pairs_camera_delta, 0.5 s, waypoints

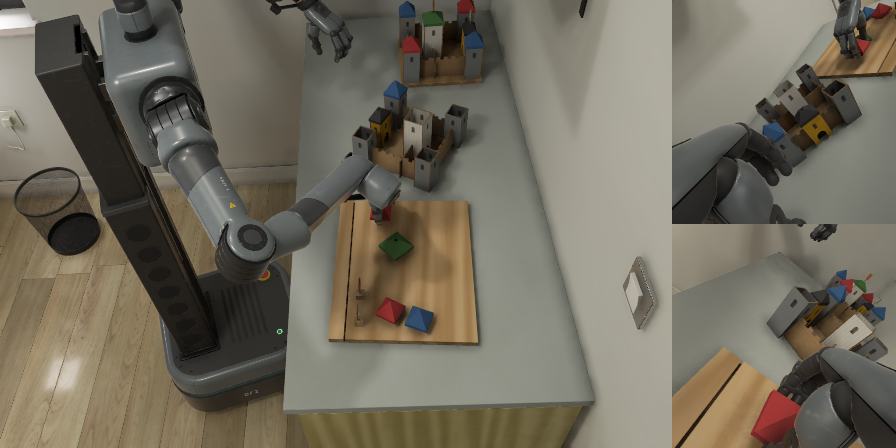R 107 -34 1539, 8 63 77, 12 -77 62, 44, tips 17 16 124, 26 77 125, 6 77 125, -13 41 58. L -19 -469 1740, 9 63 77, -85 -35 38, 45, tips 17 -16 123, 26 -78 124, 6 -78 124, -15 -78 121. Base. Camera 1232, -8 -63 -77

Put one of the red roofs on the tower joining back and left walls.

R: position x=+0 y=-8 z=-8 rotation rx=+0.0 ry=-0.1 rz=+0.0 grip=-15 thumb thumb_x=+1 thumb_y=+10 thumb_z=-1 index index_x=-1 index_y=-6 index_z=-1 middle middle_x=+0 middle_y=-6 middle_z=-1 ring ring_x=+0 ring_y=+1 ring_z=-1 | L: position x=+0 y=+0 z=+0 grip=+1 thumb thumb_x=+0 thumb_y=+0 thumb_z=+0 index index_x=+0 index_y=+0 index_z=+0 middle middle_x=+0 middle_y=+0 middle_z=+0 ring ring_x=+0 ring_y=-1 ring_z=+0 | base forward=+0 left=+0 turn_left=+0.0
